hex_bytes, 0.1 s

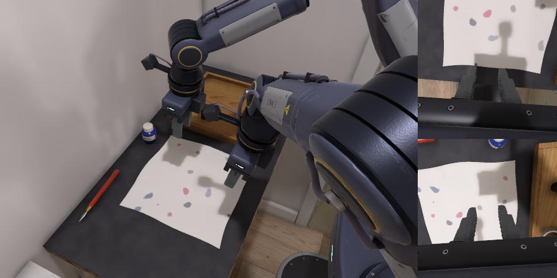R -57 540 550, -10 99 5, 41 -1 91, 32. L 59 546 417, -21 97 9, 41 0 91, 32. Base. Camera 667, 1 73 69, 100 -1 0

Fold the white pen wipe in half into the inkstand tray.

89376487A81882F800B5A80C82D8537F4866817B58800800800
